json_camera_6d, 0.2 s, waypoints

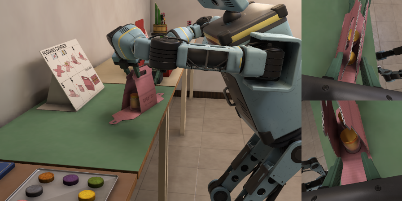R -2 -89 1749, -27 85 -45, -91 -8 40, 40. L -75 -114 1571, 25 63 74, 91 12 -41, 37. Base. Camera 517, 0 -96 -29
{"right": {"position": [-0.002, -0.089, 1.749], "rotation": [-0.303, -0.517, -0.800, -0.913, -0.083, 0.399], "gripper": 0.040}, "left": {"position": [-0.075, -0.114, 1.571], "rotation": [0.342, -0.768, 0.541, 0.906, 0.118, -0.406], "gripper": 0.037}, "base": [0.000, 0.000, 0.000]}

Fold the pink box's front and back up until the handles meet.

{"right": {"position": [-0.002, -0.062, 1.754], "rotation": [-0.281, -0.533, -0.798, -0.911, -0.114, 0.397], "gripper": 0.013}, "left": {"position": [-0.075, -0.114, 1.571], "rotation": [0.342, -0.768, 0.541, 0.906, 0.118, -0.406], "gripper": 0.030}, "base": [0.000, 0.000, 0.000]}
